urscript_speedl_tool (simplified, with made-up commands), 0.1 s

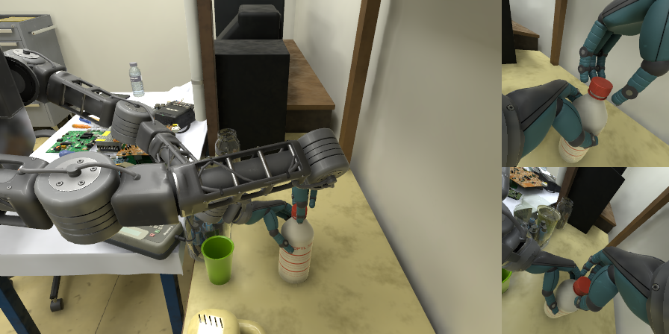R 109 459 559, -1 100 0, 12 0 99, 42, tips 15 17 124, 26 75 126, 4 74 125, -12 68 122. L 108 544 559, 66 64 -40, -52 0 -85, 65, tips 14 -8 124, 21 -87 126, 4 -89 125, -12 -86 121. Camera 670, 0 53 85, 100 0 0

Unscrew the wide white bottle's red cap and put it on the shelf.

right: speedl(in_tool([0.000, -0.010, 0.006, -0.01, 0.00, 0.96]), a=5)
right: rq_move(138)
right: set_thumb([0.003, 0.015, 0.005])
right: set_index([-0.005, -0.010, 0.006])
right: set_middle([0.000, -0.018, 0.007])
right: set_ring([0.000, 0.022, 0.000])
left: speedl(in_tool([0.000, 0.000, 0.000, 0.00, 0.00, 0.00]), a=5)
left: rq_move(122)
left: set_thumb([0.000, 0.000, 0.000])
left: set_index([0.000, 0.000, 0.000])
left: set_middle([0.000, 0.000, 0.000])
left: set_ring([0.000, 0.000, 0.000])
